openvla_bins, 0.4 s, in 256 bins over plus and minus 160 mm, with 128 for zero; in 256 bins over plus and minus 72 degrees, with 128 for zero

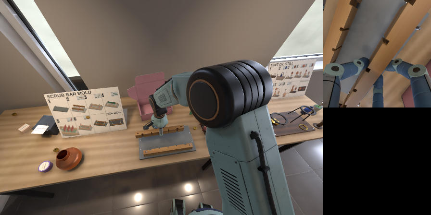R -11 135 723, 0 66 75, -17 -74 65, 25, tips 0 -24 147, 15 11 144, -15 11 145. Base. Head 8 50. Camera 746, 0 -64 -77

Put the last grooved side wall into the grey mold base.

147 107 147 127 129 131 19 128 128 128 128 128 128 128 128 128 128 128 128 128 128
